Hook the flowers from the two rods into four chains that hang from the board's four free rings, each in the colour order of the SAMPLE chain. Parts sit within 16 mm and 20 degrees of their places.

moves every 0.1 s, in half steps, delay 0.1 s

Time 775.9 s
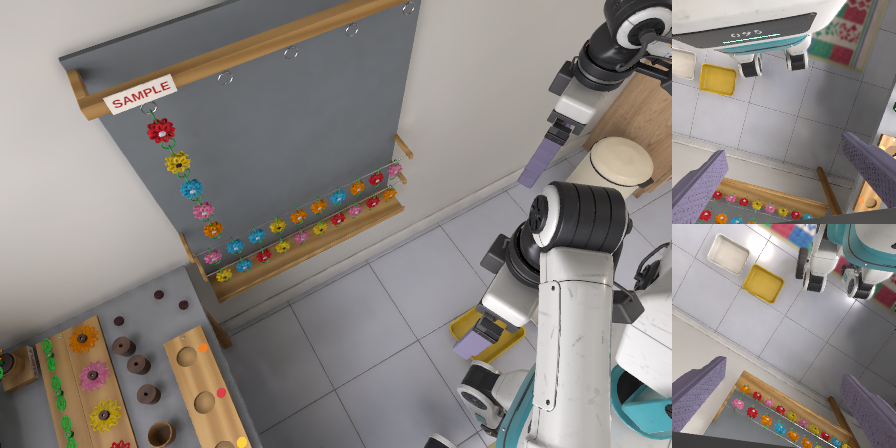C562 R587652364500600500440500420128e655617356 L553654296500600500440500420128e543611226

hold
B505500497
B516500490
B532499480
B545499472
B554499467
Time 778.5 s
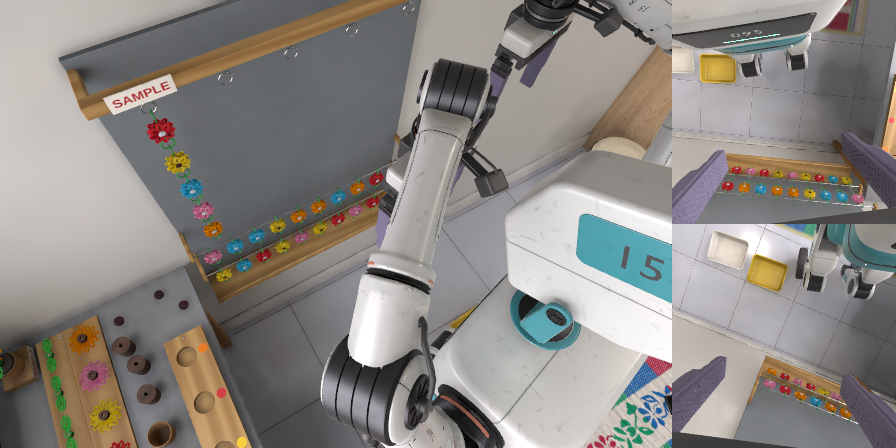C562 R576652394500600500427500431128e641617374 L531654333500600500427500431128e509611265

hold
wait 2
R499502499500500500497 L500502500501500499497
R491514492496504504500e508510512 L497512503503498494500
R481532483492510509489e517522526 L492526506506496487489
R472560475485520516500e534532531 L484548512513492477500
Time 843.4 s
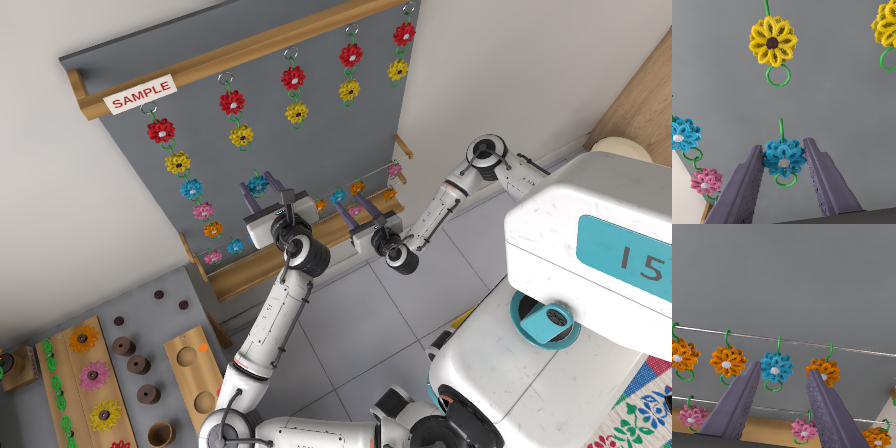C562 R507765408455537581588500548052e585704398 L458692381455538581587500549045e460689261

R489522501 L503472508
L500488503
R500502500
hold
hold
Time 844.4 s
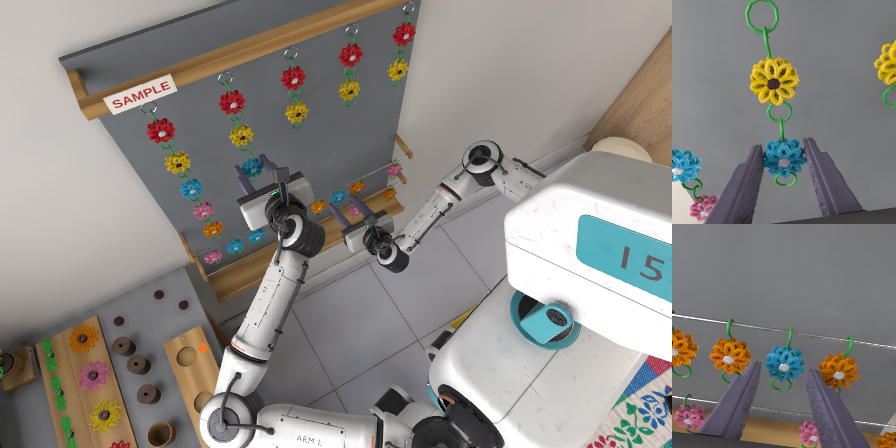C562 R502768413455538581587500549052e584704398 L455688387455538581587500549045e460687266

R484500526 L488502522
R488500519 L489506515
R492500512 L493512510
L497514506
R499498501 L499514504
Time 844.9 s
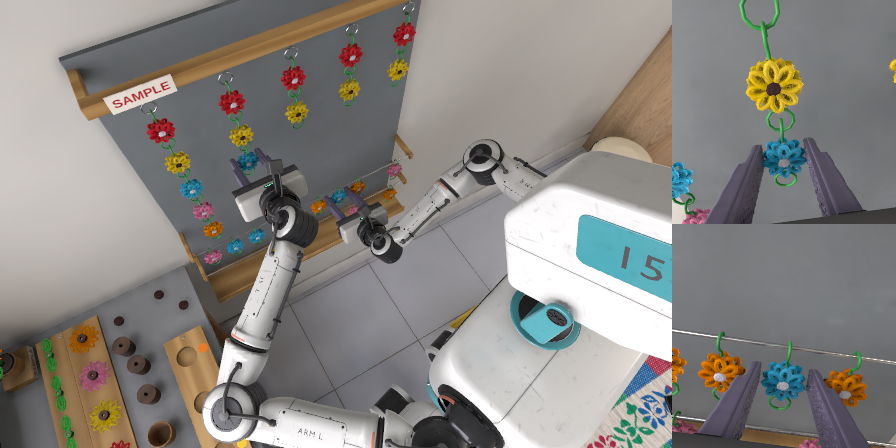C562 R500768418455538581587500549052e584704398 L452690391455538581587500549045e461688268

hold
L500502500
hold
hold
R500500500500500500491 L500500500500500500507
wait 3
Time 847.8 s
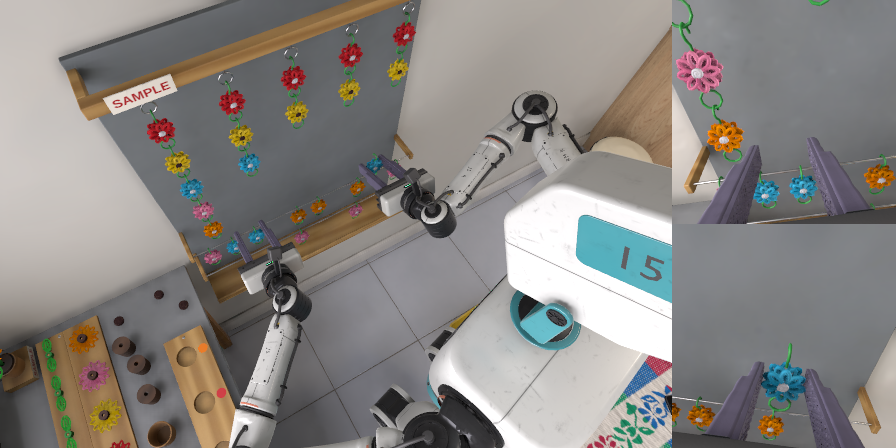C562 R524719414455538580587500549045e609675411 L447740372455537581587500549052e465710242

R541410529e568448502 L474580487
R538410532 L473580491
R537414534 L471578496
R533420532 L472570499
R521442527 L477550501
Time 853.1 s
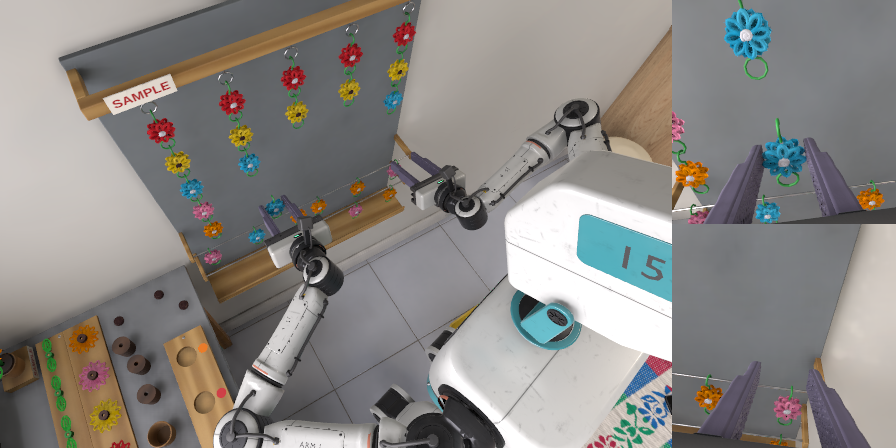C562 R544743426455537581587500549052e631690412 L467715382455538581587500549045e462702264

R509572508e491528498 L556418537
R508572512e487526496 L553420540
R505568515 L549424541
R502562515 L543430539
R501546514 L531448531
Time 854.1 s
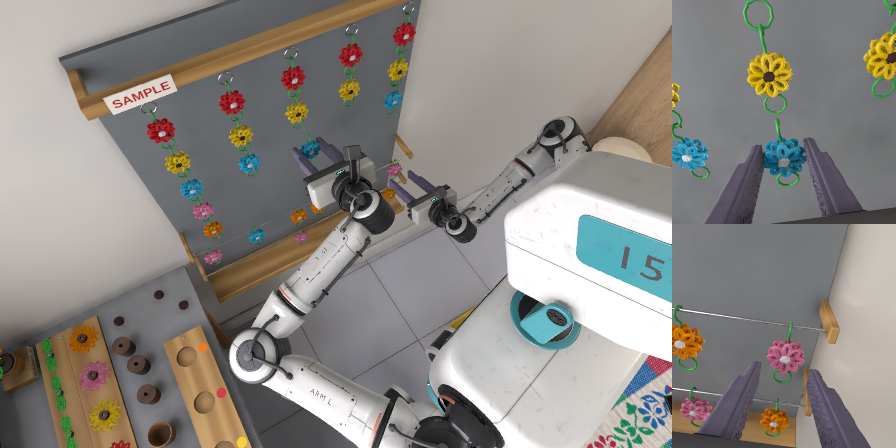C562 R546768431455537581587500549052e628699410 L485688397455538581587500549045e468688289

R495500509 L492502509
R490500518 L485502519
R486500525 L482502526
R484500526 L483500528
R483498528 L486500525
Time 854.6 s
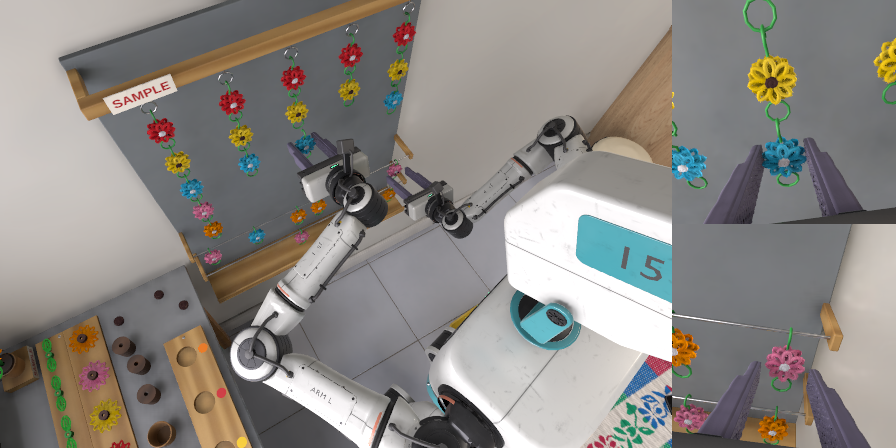C562 R544768435455537581587500549052e628699411 L481688401455538581587500549045e469688290

R484500526 L490500520
R490500520 L494506516
R494500513 L495512512
L495514506
L497512503
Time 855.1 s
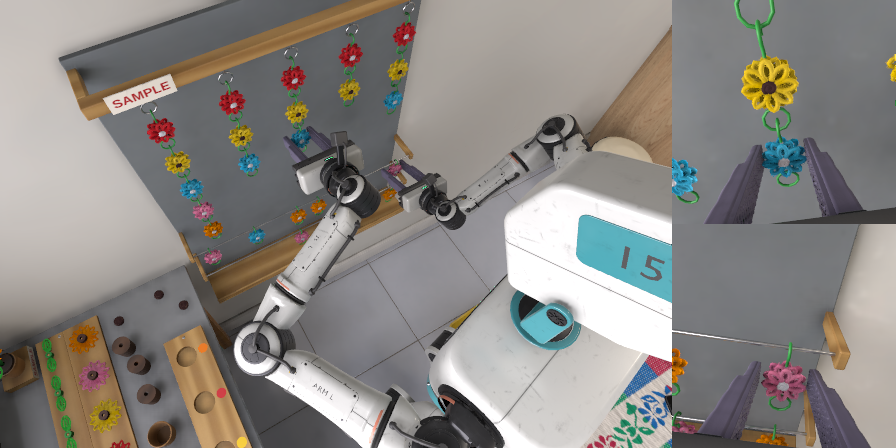C562 R541768440455537581587500549052e627698411 L479690406455538581587500549045e470689292

L499508501
L500504500
hold
hold
R500500500500500500491 L500500500500500500507
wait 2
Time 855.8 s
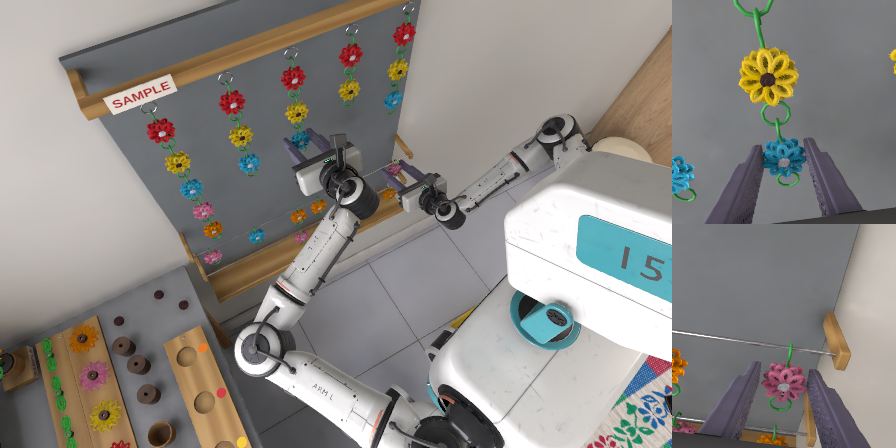C562 R541768440455537581587500549052e627698411 L479691406455537581587500549045e470690291

hold
hold
R500494500 L503500494
R500488500 L505500488
R503484497 L510500480
R505486491 L517502472
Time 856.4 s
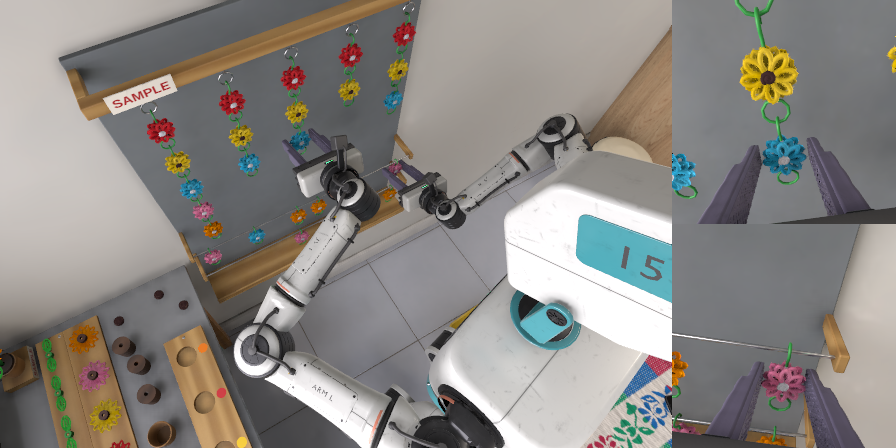C562 R541766440455537581587500549045e628697411 L480691404455537581587500549052e469690290

R510490482e501492501 L521514465
R513492474 L521532459
R519486464 L511558461
R525474458 L497580465
R518452462 L479592467
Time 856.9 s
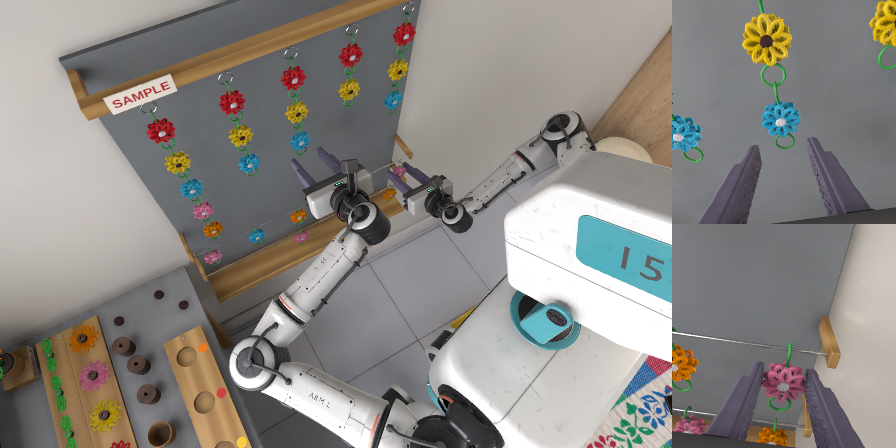C562 R545762433454538581587500549045e630696411 L484701394455537581587500549052e467697283

R508434470 L464594468
R498426479 L456592471
R489424485e499464504 L453592474
R485424489 L452592473
R484426491 L452592473
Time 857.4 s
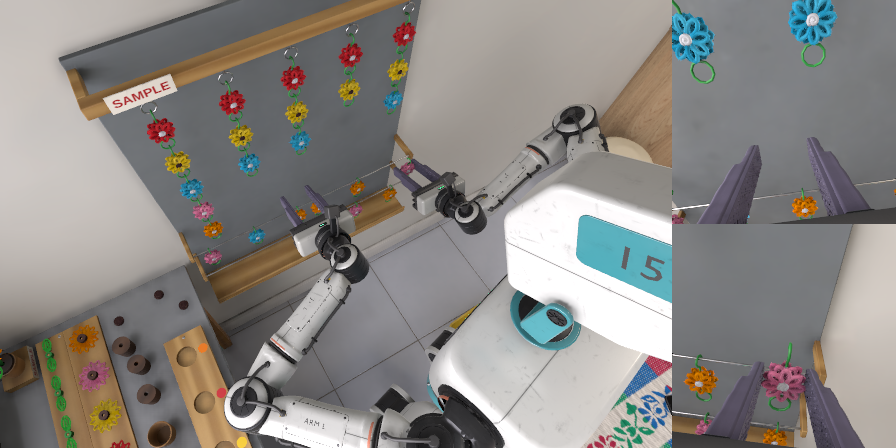C562 R545744427454538581587500549045e632687412 L473726386455537581587500549052e465708266

R485426492 L453592474
R485426492 L453592474
R483426495 L452592476
R480426498 L451592480
R479428502e490460499 L450588484
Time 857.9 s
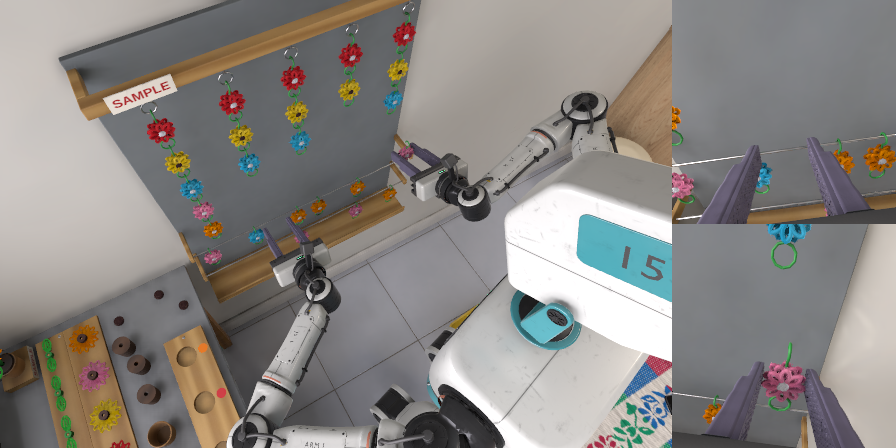C562 R541723425455538581587500549045e631679412 L460751379455537581587500549052e467716253

R479434505 L451578488
R483452507 L464558492
R490472505 L479536497
R494486503 L492514500
L497504500
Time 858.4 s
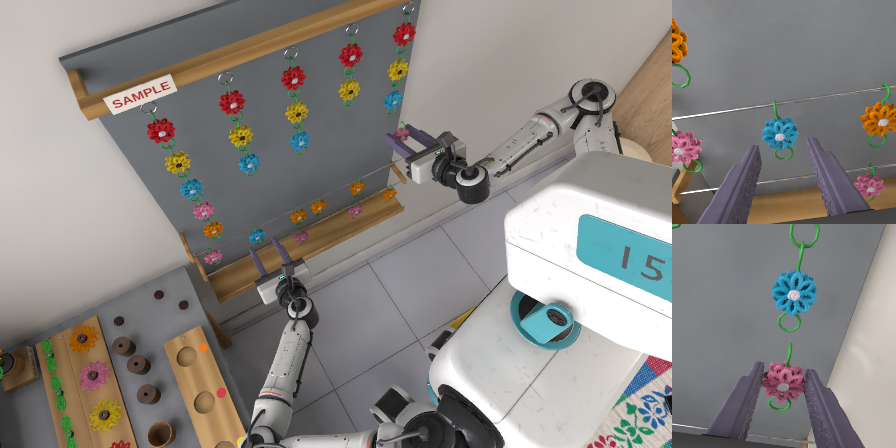C562 R537710426455538581587500549045e629673412 L450767377455537581587500549052e469721251

hold
hold
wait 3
R500502500
hold
hold
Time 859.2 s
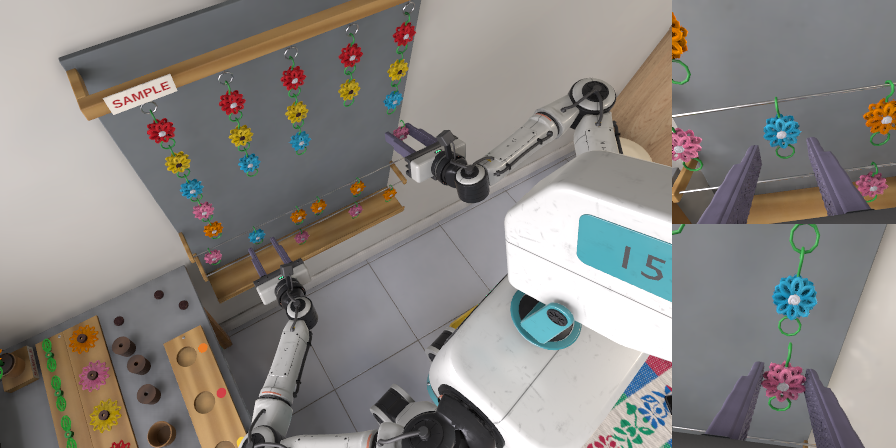C562 R537710426455537581587500549045e629673412 L450768377455537581587500549052e469721251

hold
R492500512 L495500509
R486498522 L490500518
R482498529 L486500525
R483500528 L484500529
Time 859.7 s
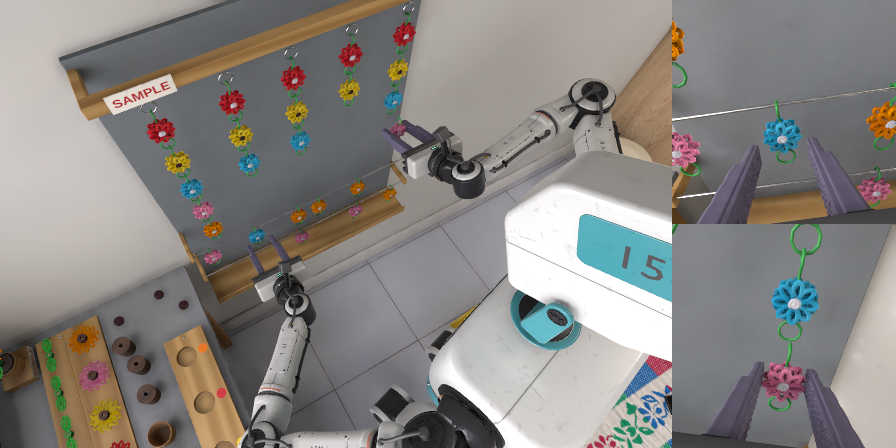C562 R534710430455537581587500549045e629673412 L448768380455537581587500549052e469721254

R486500525 L484500529
R488502522 L484500526
R491506516500500500500 L488500519
R493512510 L494500513
R496514504 L497500506
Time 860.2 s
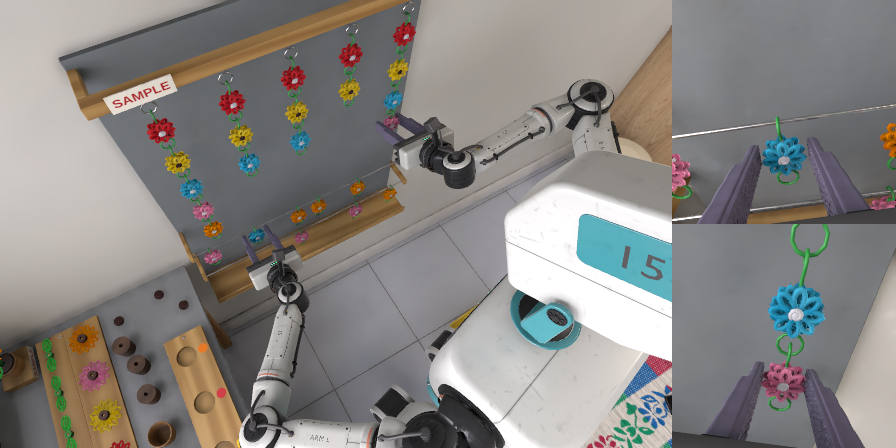C562 R531712435455538581587500549045e629674412 L445768387455537581587500549052e470721260

R499514501
hold
hold
R501500501
hold
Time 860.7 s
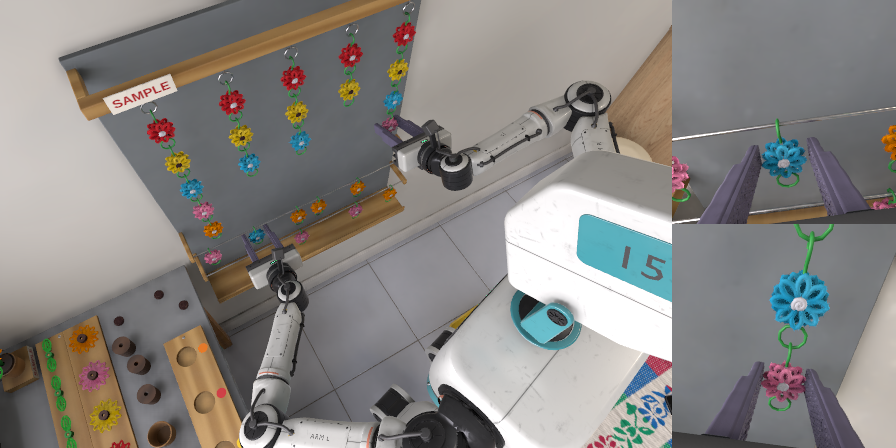C562 R531713435455537581587500549045e628675412 L445767387455537581587500549052e470720260

R500500500500500500507 L500500500499500499491
hold
hold
hold
hold
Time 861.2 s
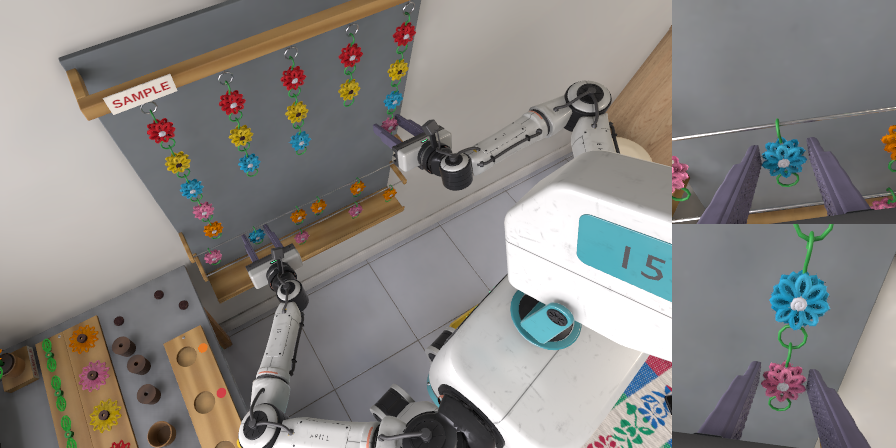C562 R531713435455537581587500549052e628675412 L445767387455538581587500549052e469720260

hold
hold
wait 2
R503500494 L500494500
R507500490 L501488499
R512500481 L504486496
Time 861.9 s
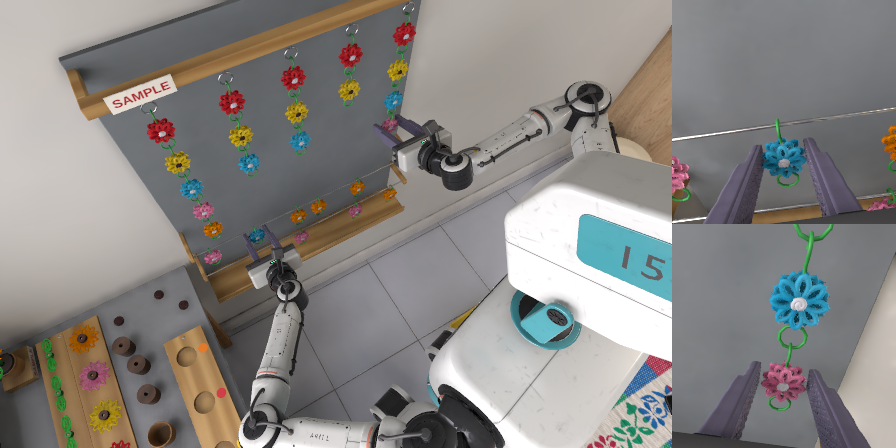C562 R531713435455537581587500549052e628675412 L445767387455538581587500549045e469720260

R516502474 L505488491
R519512464 L509490484
R522526458e487506499 L513492474
R522546463 L519486464
R519564476 L526474459
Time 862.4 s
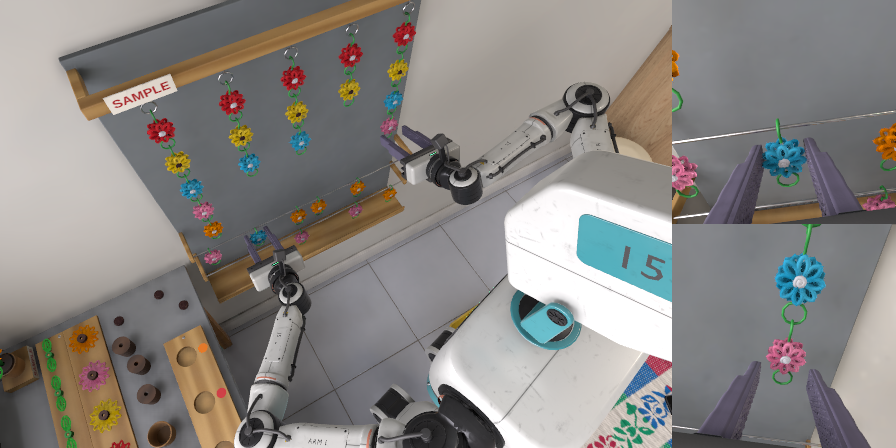C562 R536716427455537581587500549052e628676412 L447764383455538581587500549045e468718257

R516576488 L532452470
R512576495 L537436485
R511576502 L549428509
R510576504 L561428525
R509576505e491530498 L565428535
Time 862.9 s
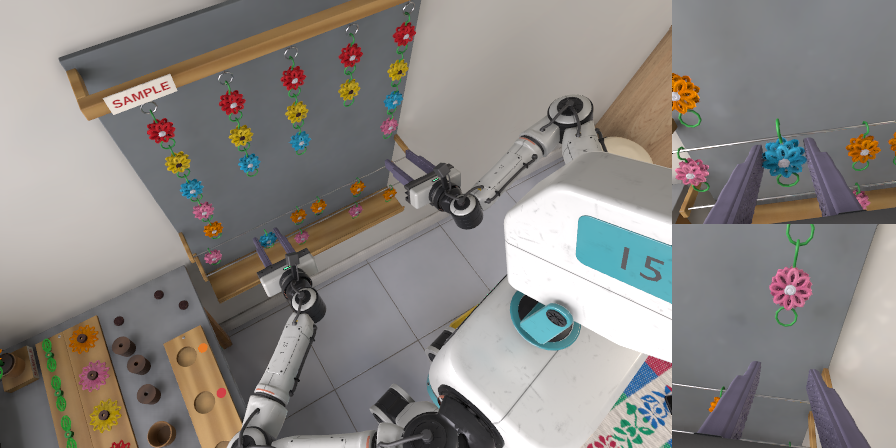C562 R540738424455537581587500549052e626688412 L458748378455538581587500549045e465713254

R509574505 L564428536
R510574507 L564428536
R512576505 L564426536
R510576504 L564426536
R509574505 L564428536
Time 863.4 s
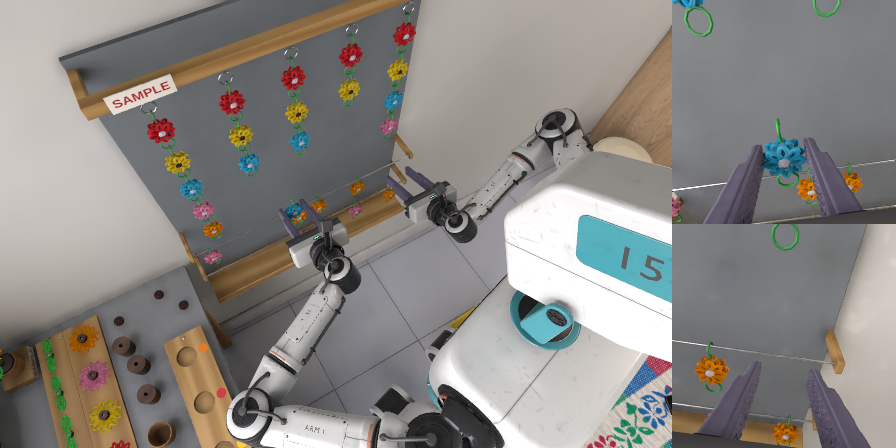C562 R543758425455537581587500549052e624698411 L476728388455538581587500549045e466708272

R510574507 L564428536
R510574504e484532491 L564426536
R510574504e488536489 L564428536
R509574505e502550483 L563428538
R509574508e503550481 L563428541
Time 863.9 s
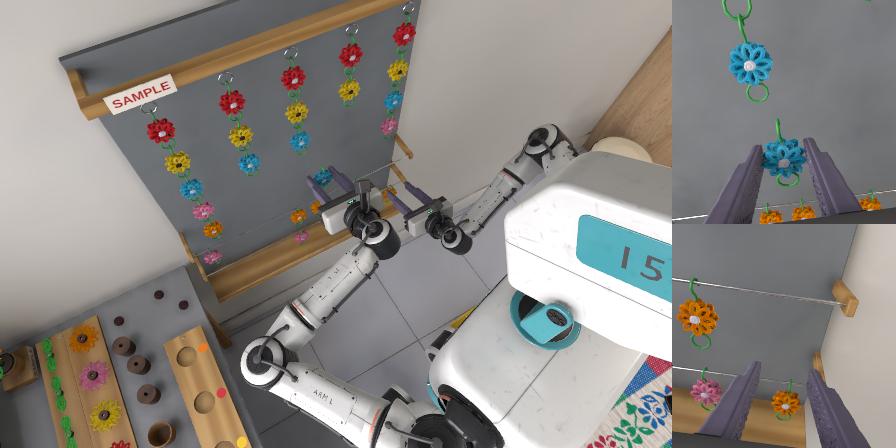C562 R545779426455537581587500549052e622709408 L494709398455538581587500549045e473700294

R506574511 L560426544
R504570514 L555430544
R502564515 L549438541
R501548514 L536454532
R499528510 L521472522503502500500
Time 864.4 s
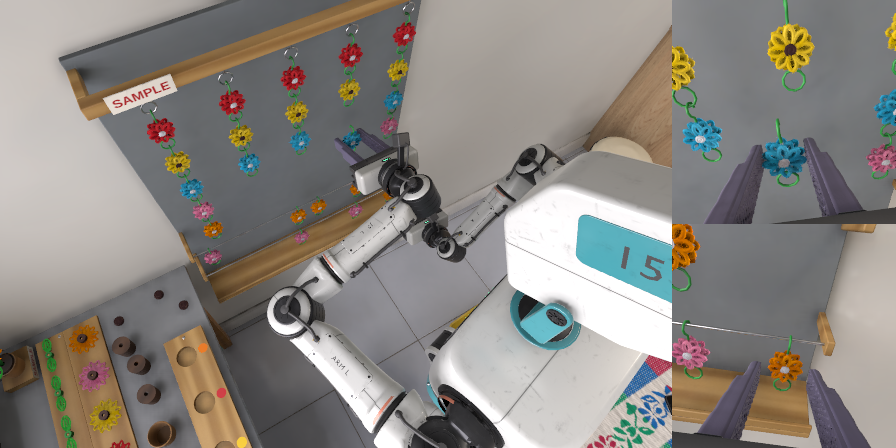C562 R547798430455537581587500549052e620718403 L509690409455538580587500549045e485688310

R499512504 L506486511
L500496503
hold
hold
hold
hold
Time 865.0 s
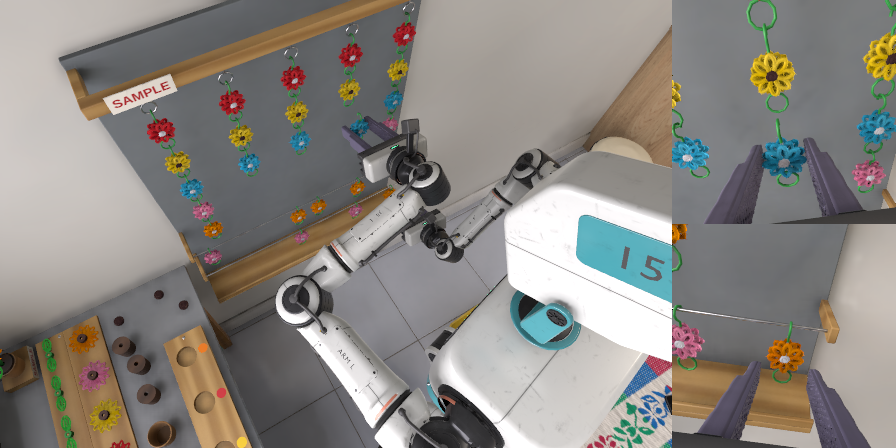C562 R546800431455537581587500549052e620719403 L511688411456538581588499548045e486688311

R495500509 L492500512
R490500518 L486500525
R486500525 L483500531
R486500528 L484500529
R484500529 L487500526
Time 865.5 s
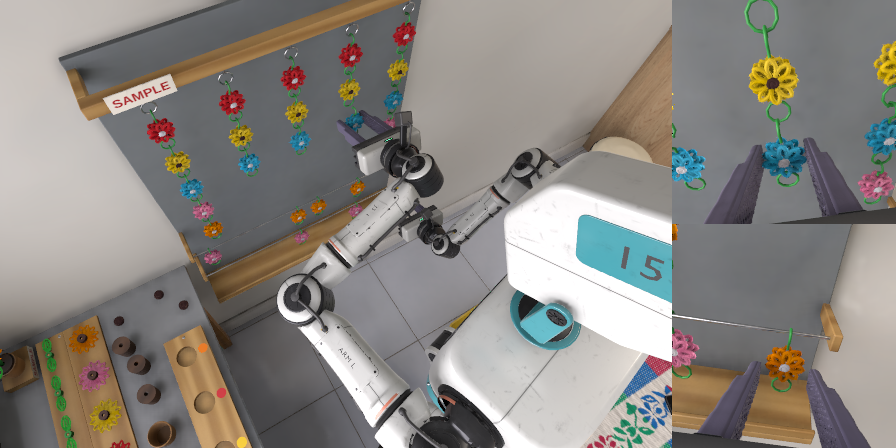C562 R544800436455537581587500549052e619718403 L507688417455538581588500548045e487687312

R484500526 L490502520500500500500
R490500520e487494502 L492506515
R494500513 L493510510
R496500504 L496514507
L497514503
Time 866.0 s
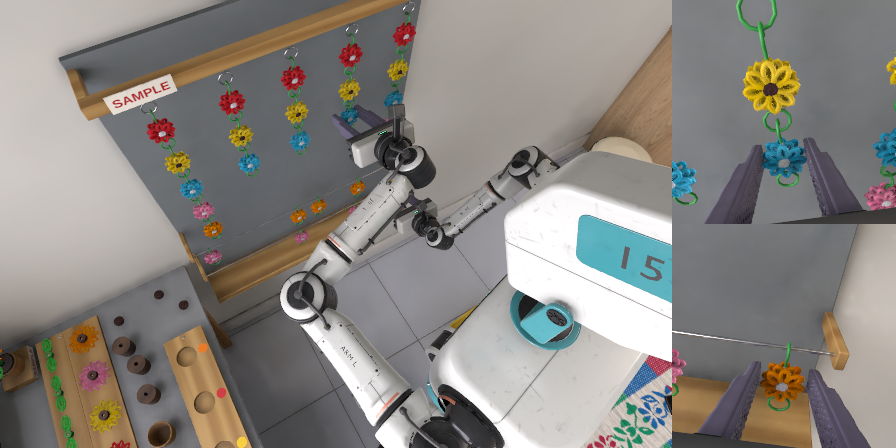C562 R541800441455537581587500549052e617717404 L505690421455538581587500548045e488688312

L500510500
L500504500
hold
hold
R500500500500500500491 L500500500500500500507
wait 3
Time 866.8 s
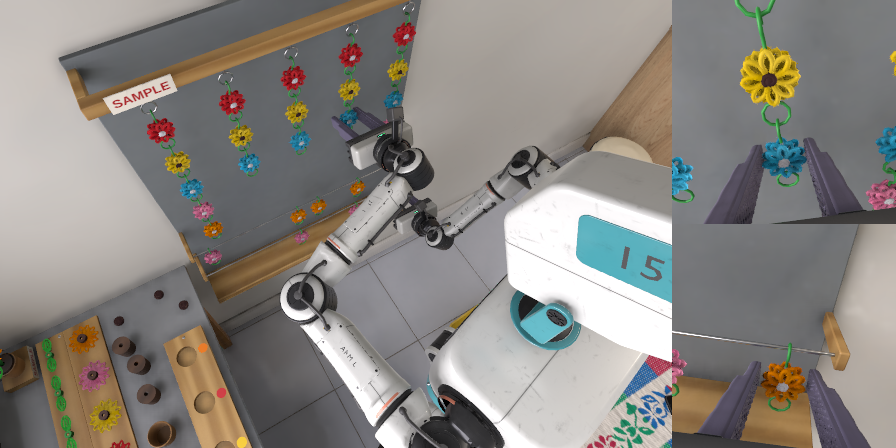C562 R541800441455537581587500549052e617717404 L505691421455538581588500548045e488688312

hold
hold
hold
R500494500 L503500494
R500488500 L505500488
R503486497 L510500480
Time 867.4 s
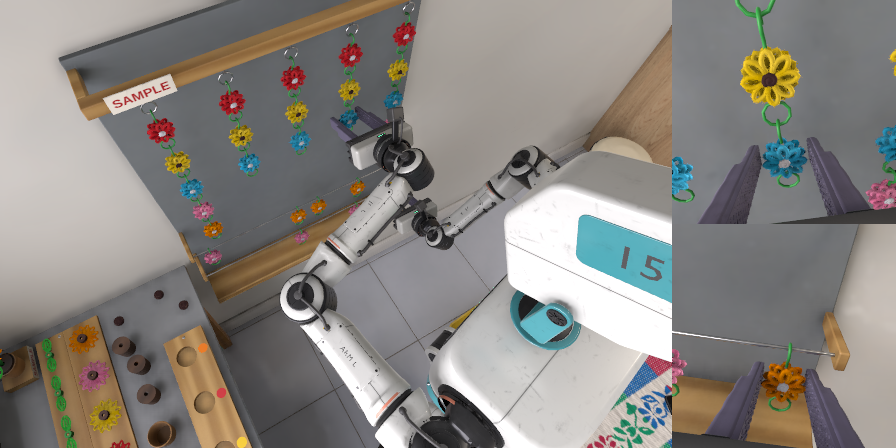C562 R541799441455537581587500549045e617717404 L505691420455538581588500548052e487688312

R505486491 L517502472
R510490482 L522516463
R514492475 L523536456
R519488464 L515566460
R523474456 L501592466
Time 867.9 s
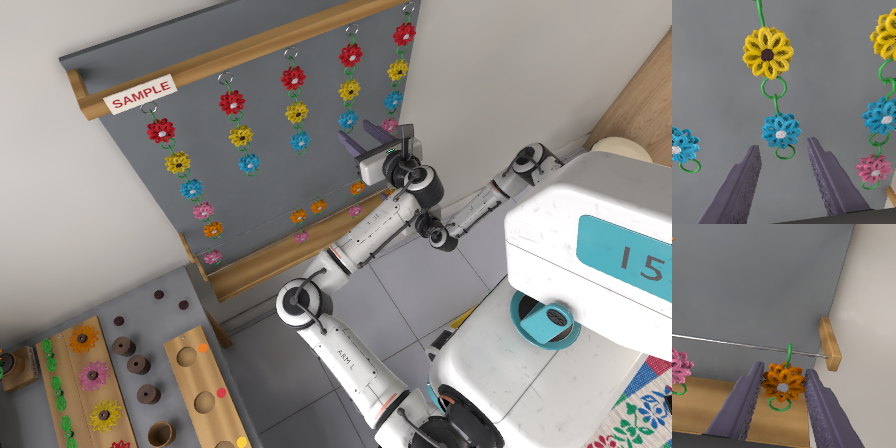C562 R544796436455538581587500549045e620716405 L510697411456537581588499548052e485694309

R521456462 L486604471
R511440473 L475604474
R500432482e509466514 L468604476
R494432486 L465604479
R490432491 L464604481
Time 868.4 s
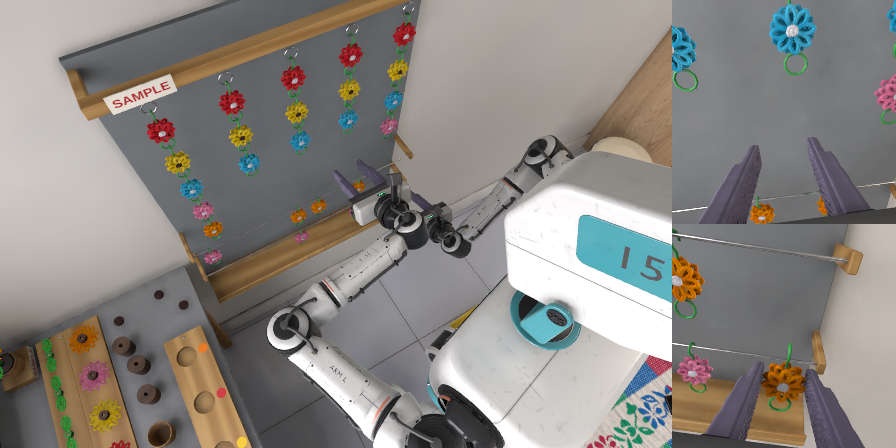C562 R547782427455538581587500549045e625708408 L505725403455537581588499548052e479708297

R488432495 L465604482
R488432495 L466604480
R487430494 L465604479
R488432495 L465604479
R487432494e496468507 L465602479
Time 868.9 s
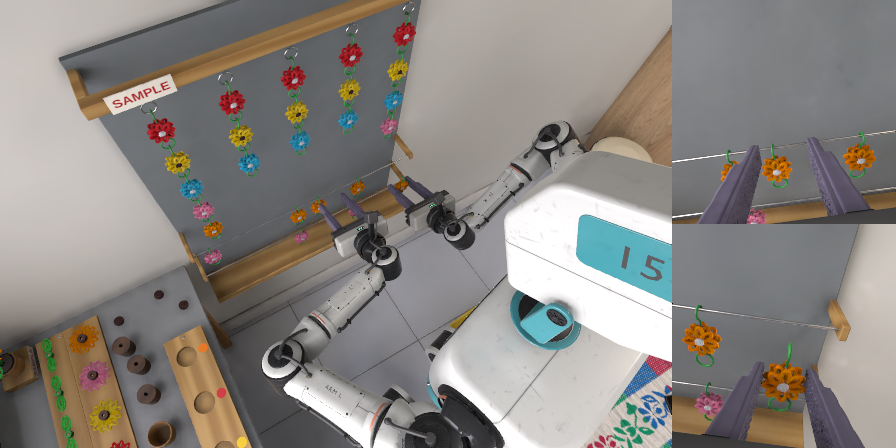C562 R544763425455538581587500549045e627700410 L495753398455538581587500548052e477720285

R488432495 L465602479
R488432495 L464604481
R486432498 L464604483
R483432501 L461602486
R483434504 L461598489499500501500
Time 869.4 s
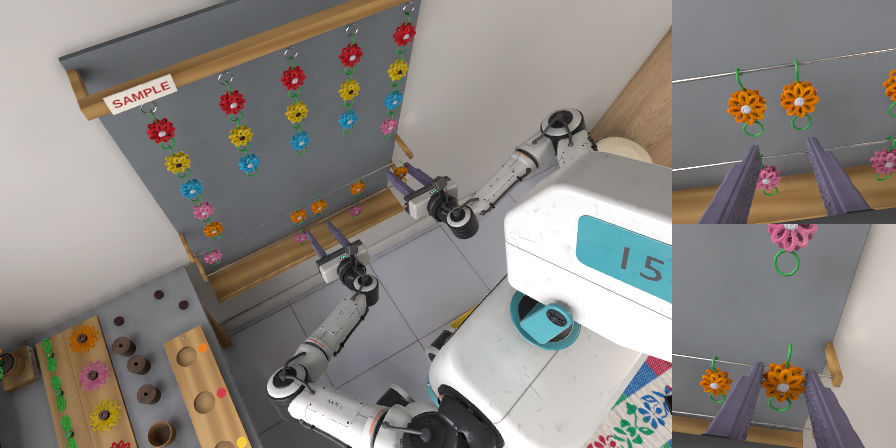C562 R540744424455538581587500549045e627692412 L485782393455537581588499548052e481730277

R483442507 L466590493
R488458508 L473564497
R490474505 L482538500
R496486502 L492518500
R499496501
